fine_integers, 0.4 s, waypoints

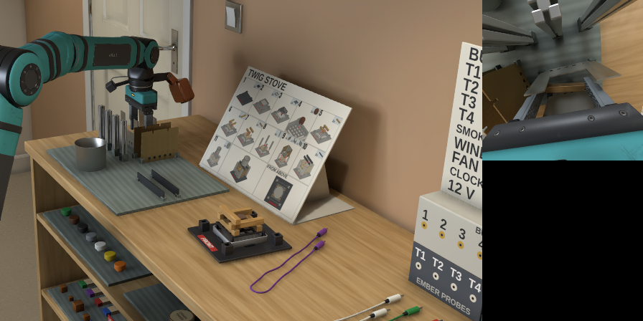R 825 197 57, 0 1 -100, 33 94 0, 79. Base. Camera -669 -1296 795, 74 56 -36, 62 -79 4
82508,19726,5727,-5292,-30943,-75,7947,0,0,0

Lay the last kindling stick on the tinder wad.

82346,19308,12755,-5292,-30948,-91,6785,15,4,0
